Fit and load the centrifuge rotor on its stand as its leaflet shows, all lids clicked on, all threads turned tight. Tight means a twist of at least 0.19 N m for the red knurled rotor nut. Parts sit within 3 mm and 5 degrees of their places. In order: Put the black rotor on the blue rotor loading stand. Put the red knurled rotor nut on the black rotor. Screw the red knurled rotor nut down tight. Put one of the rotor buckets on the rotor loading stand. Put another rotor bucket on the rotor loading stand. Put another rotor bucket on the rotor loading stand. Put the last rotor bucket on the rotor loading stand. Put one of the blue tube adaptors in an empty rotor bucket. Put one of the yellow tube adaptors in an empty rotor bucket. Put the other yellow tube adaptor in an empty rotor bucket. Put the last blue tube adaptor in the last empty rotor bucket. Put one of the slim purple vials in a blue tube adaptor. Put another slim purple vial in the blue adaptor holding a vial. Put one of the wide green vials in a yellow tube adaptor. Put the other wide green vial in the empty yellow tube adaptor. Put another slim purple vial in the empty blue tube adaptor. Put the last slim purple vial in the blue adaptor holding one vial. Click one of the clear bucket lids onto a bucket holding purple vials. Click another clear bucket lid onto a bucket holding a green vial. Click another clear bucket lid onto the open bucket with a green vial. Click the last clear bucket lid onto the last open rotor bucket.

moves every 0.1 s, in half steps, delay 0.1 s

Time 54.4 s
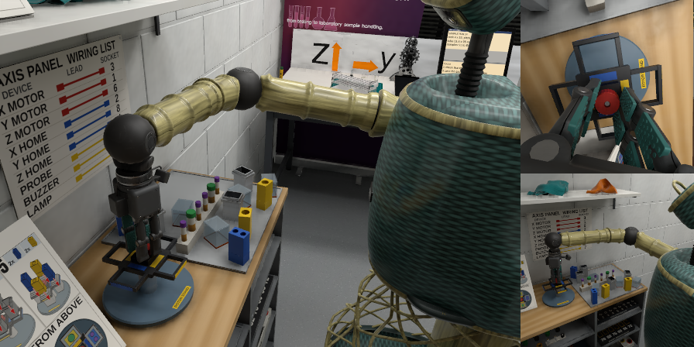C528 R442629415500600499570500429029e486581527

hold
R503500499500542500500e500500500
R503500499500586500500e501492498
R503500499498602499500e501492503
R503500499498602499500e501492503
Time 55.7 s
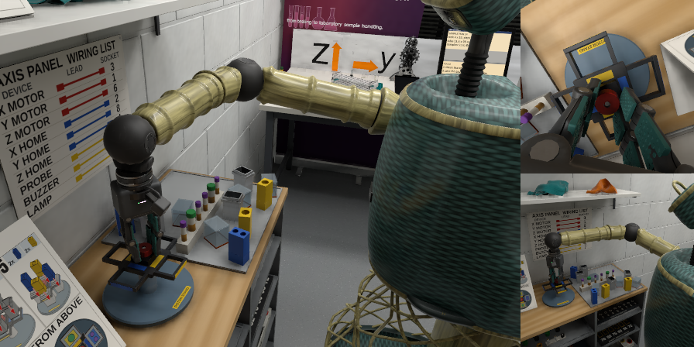C528 R442629415500600500408500461029e487573527

R501500498499602502500e504480500
R501500498499602502500e504480500
R501500498500602500500e504482500
R501500498500602500500e503484497
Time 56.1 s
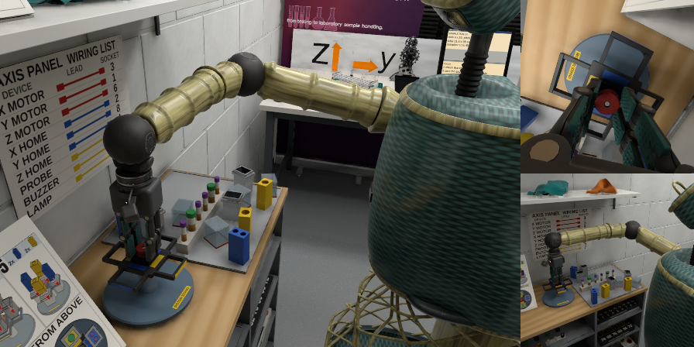C528 R442629415500600500404500527029e488570527

R501500498500602500500
R500500500500602500500e506474496
R500500500500602500500e505480498
R500500500500602500500e505480498
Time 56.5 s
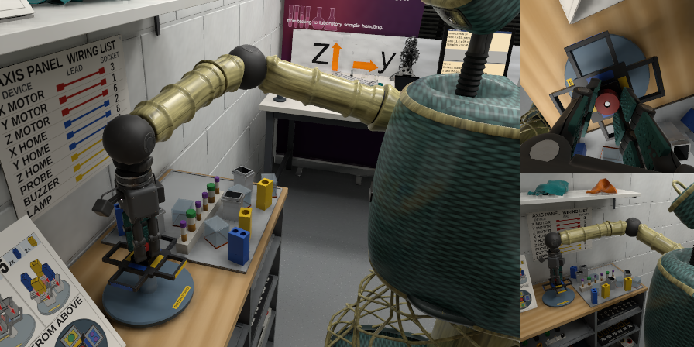C528 R442629415500600500458500591029e489564526

R500500500499602502500e506476496
R500500500499602502500
R500500500500602500500e508472495
R500500500500602500500e508476496
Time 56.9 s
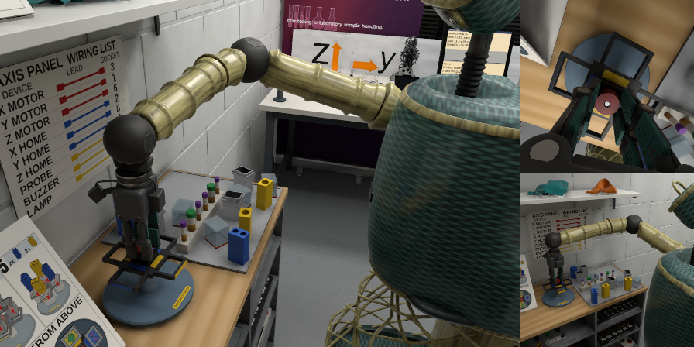C528 R442629415500600500524500597029e491560525

R500500500500602500500e509472493
R500500500500602500500e511468493
R502500501500602500500e512466491
R502500501500596500500e512468491
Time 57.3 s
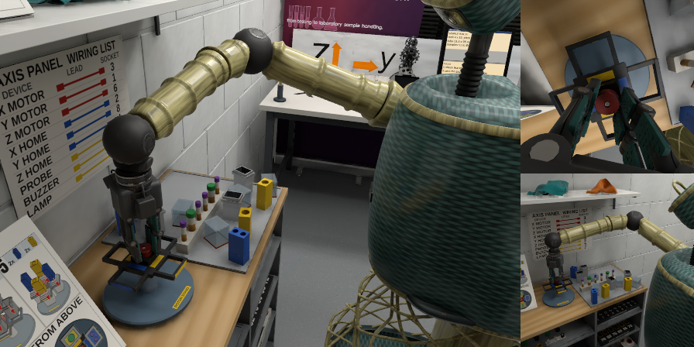C528 R442629415501600499590500544029e493552523

R502500501500560500500
R500500500500522500500
hold
hold
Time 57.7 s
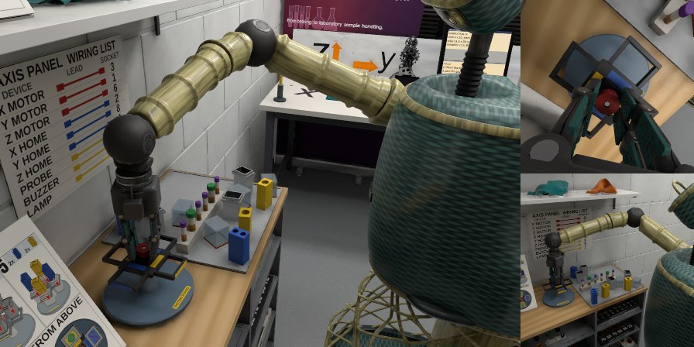C528 R442629415501600499600500509029e494549522

R502500501500498500510
R502500501500500500509
R500498500
hold
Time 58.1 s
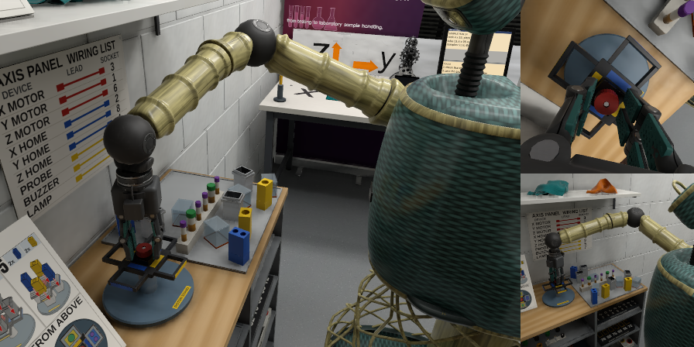C528 R442629415501600499600500509038e494549522

R500500500500492500500
R500500500500456500500e493518506
R500500500500418500500e489532513
R500500500500400500500e487536512
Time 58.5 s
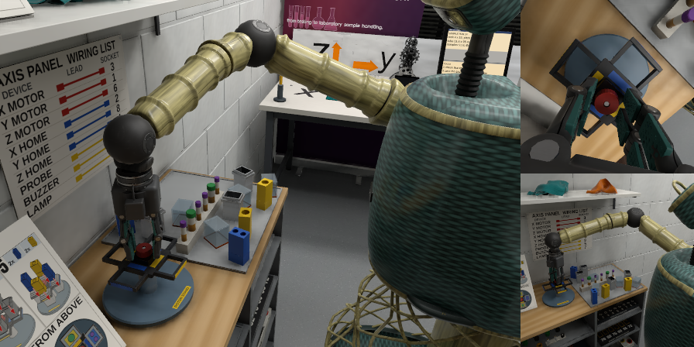C528 R442629415501600499597500523038e494550522

R500500500500398500500e488534509
R501500498500398500500e491530507
R501502498500396500500e492530505
R500500500502396501500e492530505
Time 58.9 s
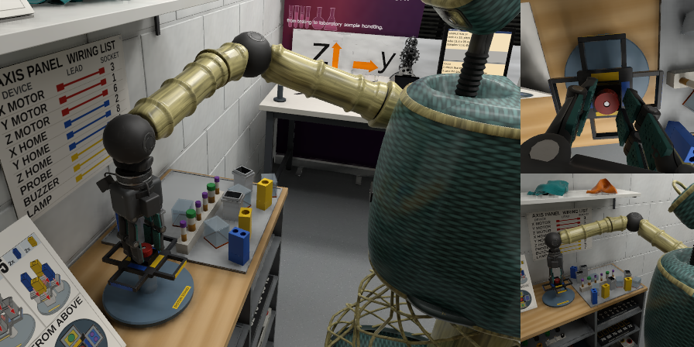C528 R442629415501600499546500589038e491559525

R500500500502398501500
R501500498500398500500e494524504
R501500498500396500500e492528504
R500500500500396500500e493528506
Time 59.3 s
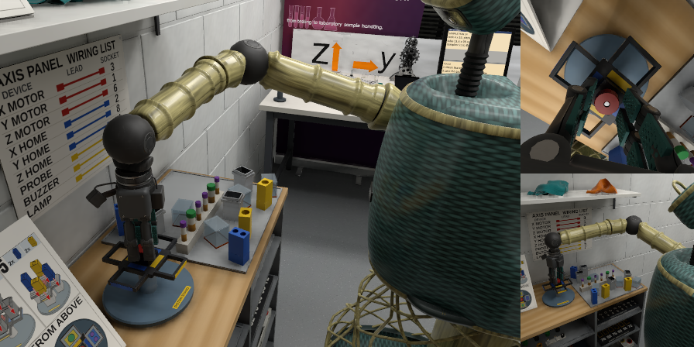C528 R442629415500600500471501596038e489565526

R500500500500398500500
R501502498500398500500e496520500
R501500498500398500500e495524502
R500500500502398501500e495526502
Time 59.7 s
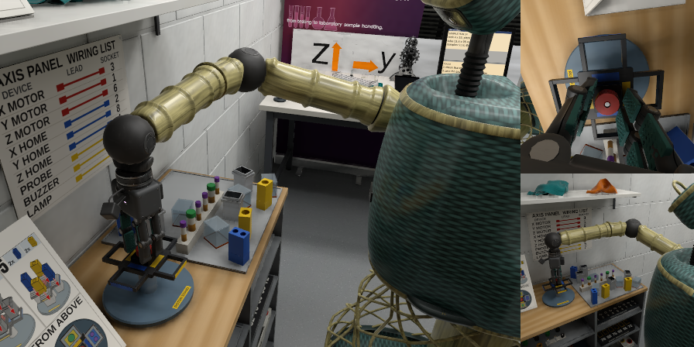C528 R442629415500600499412501548038e488570527

R500500500502398501500
R503500499500396500500e497514501
R503498499500396500500e497520503
R500500500500398500500e497520503
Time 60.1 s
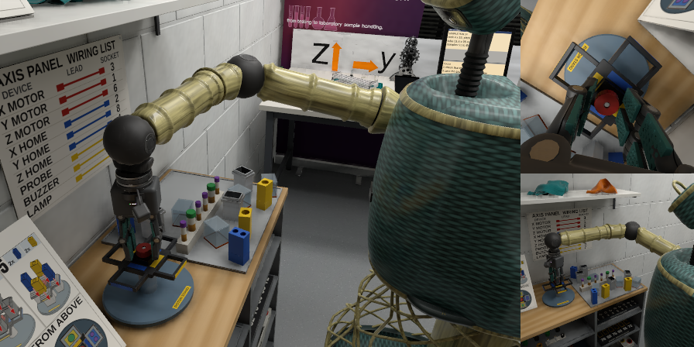C528 R442629415500600500404500472038e487574527

R500502500500398500500e497514501
R500500500500398500500e497516501
R500498500500398500500e497516501
R500500500500396500500e497516501
